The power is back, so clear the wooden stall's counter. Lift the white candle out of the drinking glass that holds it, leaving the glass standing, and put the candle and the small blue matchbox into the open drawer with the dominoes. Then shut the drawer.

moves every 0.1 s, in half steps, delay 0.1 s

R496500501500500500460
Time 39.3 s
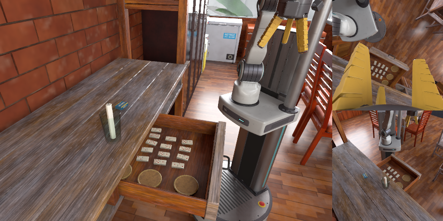C531 R592548420500600500548500412101e601515479

R490502501498500501460
R477506500494500502460
R454512499484500502500
R428518496477500507500
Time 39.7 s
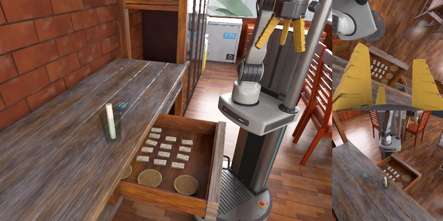C531 R589549419499600497548498413101e601515480

R407524495472500512500
R396528494470498517460
R391528496471496521460
R389526496472496525460
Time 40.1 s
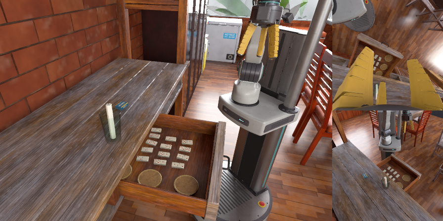C531 R570555417490597476550484415080e600513490

R389526496475496528500
R389526498477494529500
R392526500480494533500
R394526501483494534500
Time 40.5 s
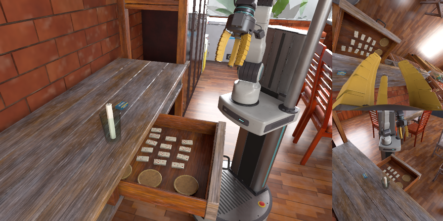C531 R548561416473587459557481420046e601513495

R398524500485494535500
R400524499487494535500
R402524499490496536500
R404524498492496538500
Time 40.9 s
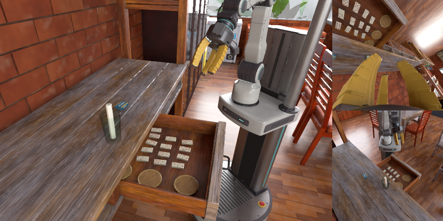C531 R527566415454573449565488425045e599513495

R406524500494496537500
R409524501496496537500
R409522501496496538500
R410522499498496538500
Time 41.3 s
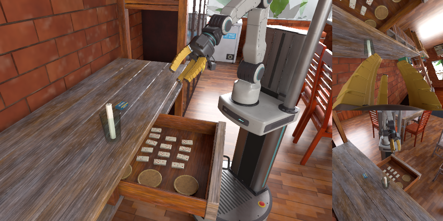C531 R508571414439556445569504427045e593514490

R413522500500498537500
R415522499500498537500
R416522499502500537500
R415522499502500537500
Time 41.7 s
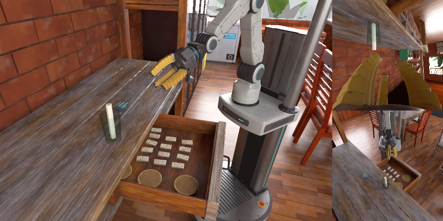C531 R490576413426538444566523429045e581518483

R416522499505500538500
R419522500505502538500
R422526497504502534500
R428536496504502530500
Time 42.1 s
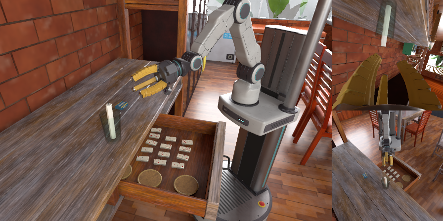C531 R472581412418518445557542429045e566526475

R446538495504502520500
R468532497501502510500
R487520498
R496508501500500500500
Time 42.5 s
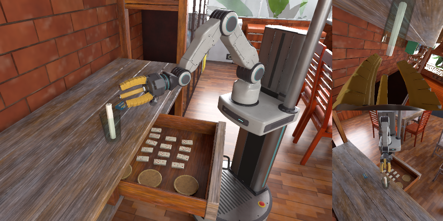C531 R462588410416508447550551430045e555536469

hold
hold
hold
hold
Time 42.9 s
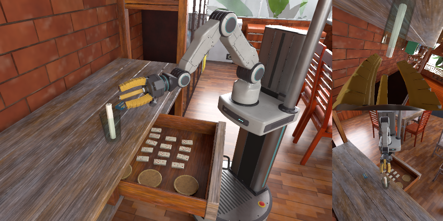C531 R462589410416509447550551430045e554537469

hold
hold
hold
R491502498
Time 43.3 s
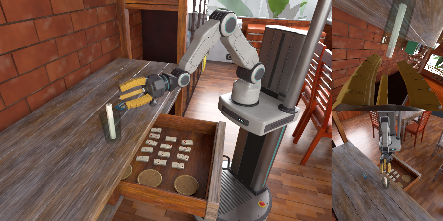C531 R462589410416509447550551430045e554537469

R483506492
R470510484
R462512476
R462512476
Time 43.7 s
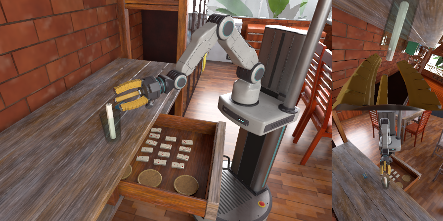C531 R457590407416509447550551430045e551540467

R467508480
R475502486
R483500490
R491500496
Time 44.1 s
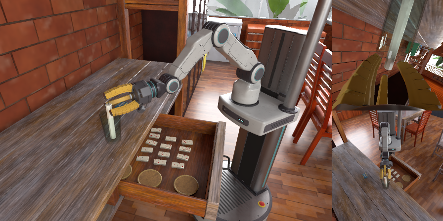C531 R451592403416509447550551430045e547546464

hold
hold
R501498502500500500464
hold
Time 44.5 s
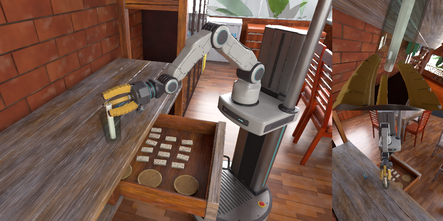C531 R450592402416509447550551430045e546547464

hold
hold
hold
hold
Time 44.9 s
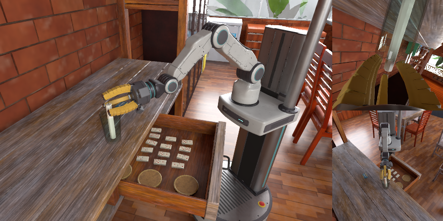C531 R450592402416509447550551430037e547547464

hold
hold
hold
hold
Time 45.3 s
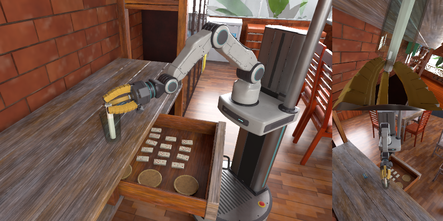C531 R450592402416509447550551430020e547547464

hold
hold
R501484502
R501466502
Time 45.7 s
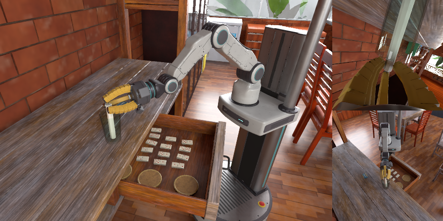C531 R450591402416509447550551430020e547547464

R501438502
R499412502
R499398504
R501394504
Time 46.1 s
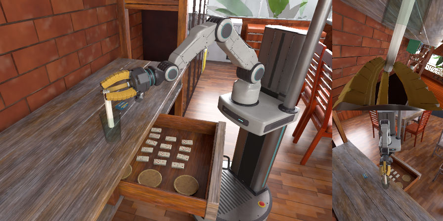C531 R450577402416509447550551430020e550542466

R511400501503498497500
R521420500510498491500
R540474501518496484500
R556530501524492481500
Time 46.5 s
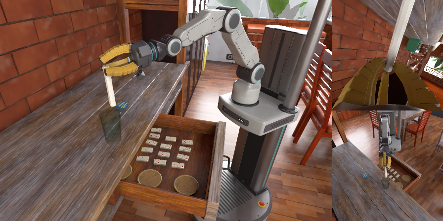C531 R453558402417516446553552433020e557534470

R562560499527492478500
R564568498526490476500
R564570498529490477500
R564570498529488477500
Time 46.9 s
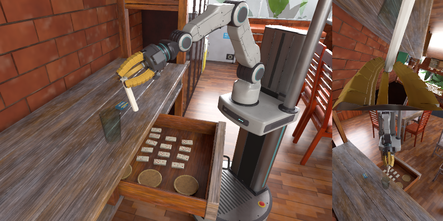C531 R467571402425540447566554448020e564529472

R564570498527488478500
R562568499527488478500
R562568499529486477500
R562568499527486478500
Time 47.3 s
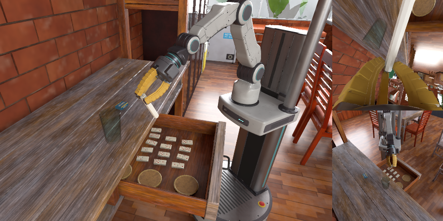C531 R481586401439562451579551466020e567527471

R564568498527486478500
R564566498527484478500
R562564499527484480500
R560566499527484480500
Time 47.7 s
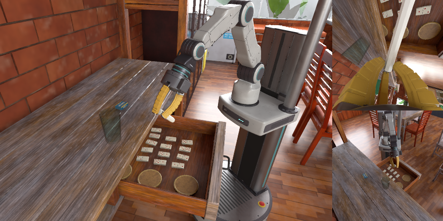C531 R495601401455580460589543486020e568528468

R561566501527484480500
R562564499526482480500
R562564499526482480500
R560562499526482480500
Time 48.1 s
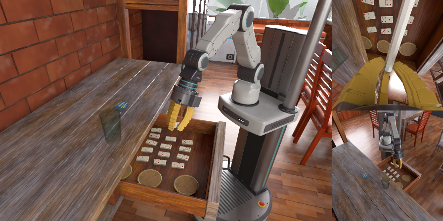C531 R508615401473592472595530505020e567531463

R558562500526482480500
R559562502526482480500
R559560502526482480500
R554556501524482483500
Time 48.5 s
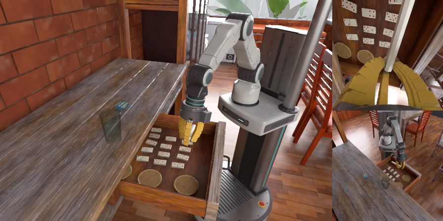C531 R521629401490599488597512523020e565538455

R542544501517486487500
R528528502512490490500
R513510502
R502502501
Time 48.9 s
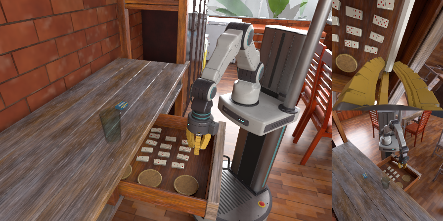C531 R530638401500600500594500533020e564544448

hold
hold
R499510502
R499524502
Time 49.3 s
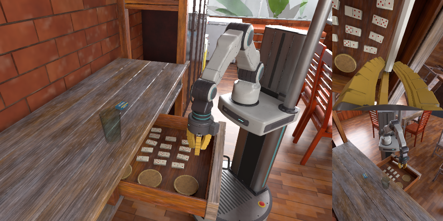C531 R530638401500600500594500533020e564545448

R500544500
R500554500
R500550500
R498536501
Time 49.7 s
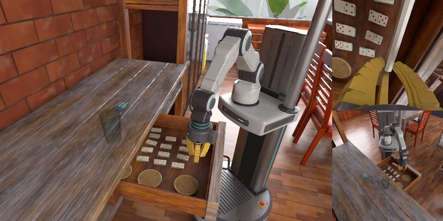C531 R530648400500600500594500533020e563549445

R501530502
R501530502
R501532502
R499530502
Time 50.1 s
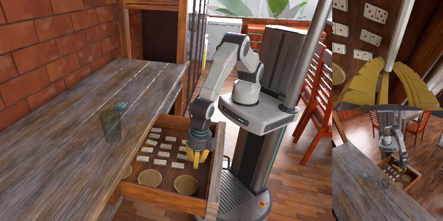C531 R530655400500600500594500533020e561553443

R499526502
R499520502500500500512
R501510502
R501504502
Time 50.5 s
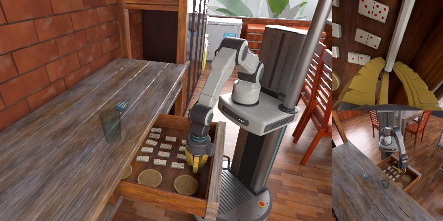C531 R530661400500600500594500533020e560556441

hold
hold
hold
hold
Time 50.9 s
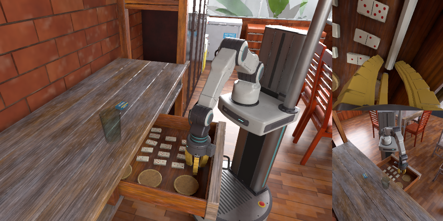C531 R530661400500600500594500533034e560557441

hold
R498484501
R498464501
R499436502
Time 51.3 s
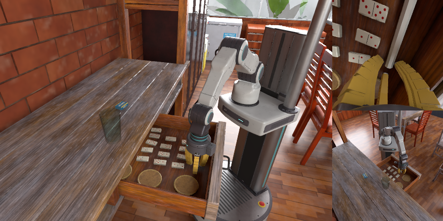C531 R530659400500600500594500533034e560556441

R499412504
R497396505500502500500
R492394509500504500540
R476400519498512501540
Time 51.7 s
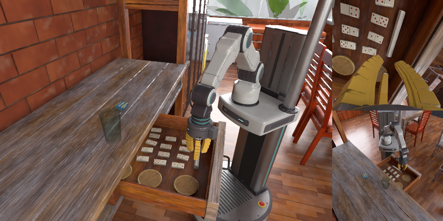C531 R529639401500600500595501532034e564546446

R459410532496522501540
R444432545495530504540
R434456552495534504540
R430476555495536504540
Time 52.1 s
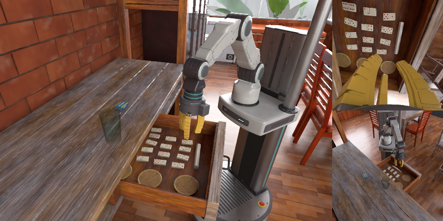C531 R520622408497600497599503514045e564538455

R430486555493536504538
R429490556493536506500
R427492558493536506500
R427492558493536506500
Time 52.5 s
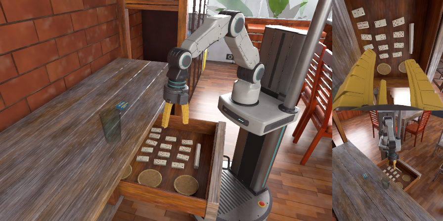C531 R504618420492599494599507486079e559537463

R427492558493536506500
R425492559493536506500
R424492561493536506500
R424490561493536506500
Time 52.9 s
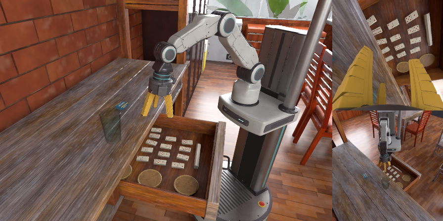C531 R488617432486599492591510459088e553538469

R424490563491536507500
R423492564491536507500
R419490565492536509500
R419490567492536509500
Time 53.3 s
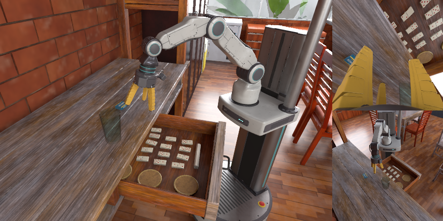C531 R472615446479597491576511435088e546542475

R419490567492536509500
R421490564492534509500
R426492561494530508500
R447494546495522505500
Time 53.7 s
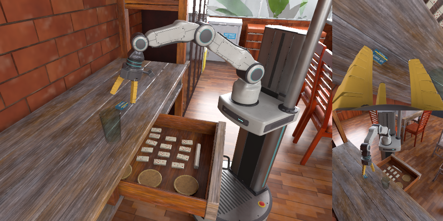C531 R454613459471595492555510417088e537550481

R466496528497514503500
R483496513499506502500
hold
hold
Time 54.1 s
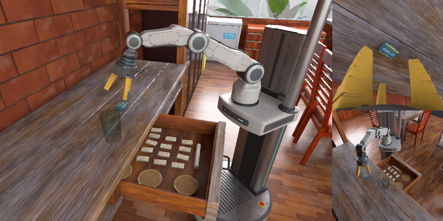C531 R448612464469595493547509412088e531558484

hold
R498514501
R494530500
R489544499
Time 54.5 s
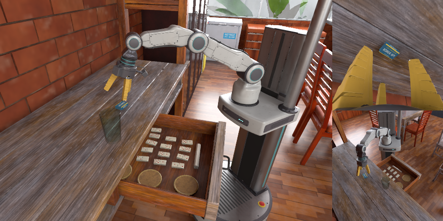C531 R447614464469595493548509412088e531558484

R487548499
R489542499
R492530500
R496514499
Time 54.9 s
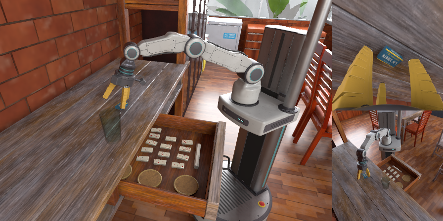C531 R444624464469595493548509413088e528564483

hold
hold
R501498502500500500471
hold
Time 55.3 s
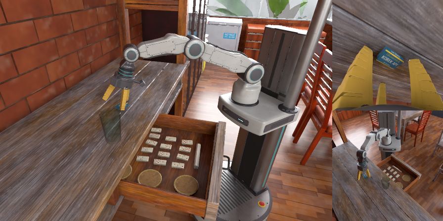C531 R444625464469595493548509413088e528564483

hold
hold
hold
hold
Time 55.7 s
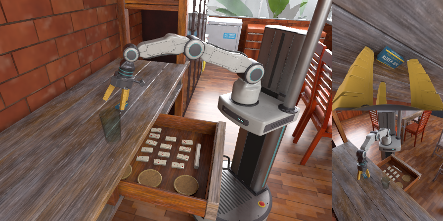C531 R444625464469595493548509413081e528565483

hold
hold
hold
hold
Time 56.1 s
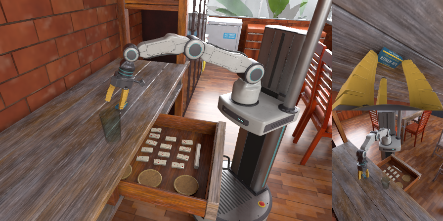C531 R444625464469595493548509413065e528565483

hold
R500500500500500500493
R500500500500500500504
hold
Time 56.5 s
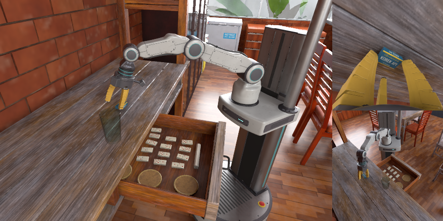C531 R444625464469595493548509413065e528565483

hold
hold
hold
hold
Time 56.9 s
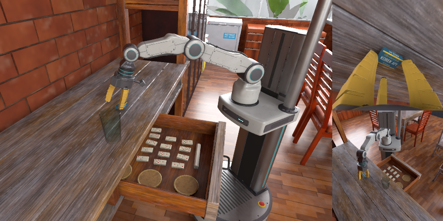C531 R444625464469595493548509413064e528565483

hold
R507486502
R516470504
R533444505
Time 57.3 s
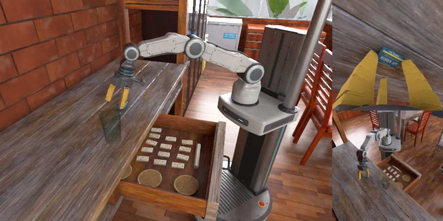C531 R445623464469595493548509413064e529564483

R553434504500496500500
R571452494501492498500
R584482487503488497500
R592502480503484497500
